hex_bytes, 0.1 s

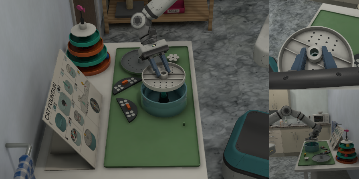R 56 1078 1405, 35 60 -72, -90 1 -44, 34. Camera 1241, -3 64 77, 100 5 0

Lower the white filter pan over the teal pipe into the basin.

79A7FE84C800800800FFE
